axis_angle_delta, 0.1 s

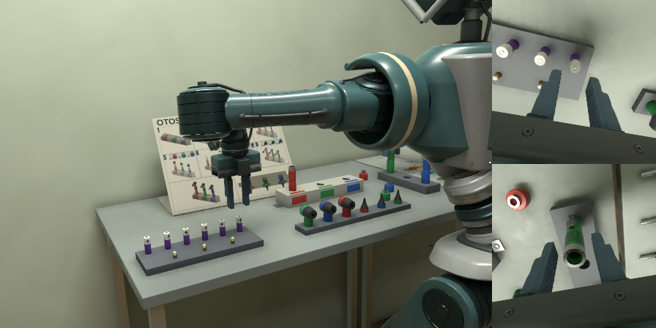R 514 -275 897, 0 0 -100, 1 -100 0, 41. L 352 370 895, 0 0 -100, 1 -100 0, 30. Base. Camera -587 796 1248, 87 -42 -24, -44 -89 -5

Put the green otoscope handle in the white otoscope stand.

right position: 0.0 0.0 0.0; gripper: 1.8
base: 0.0 0.0 0.0
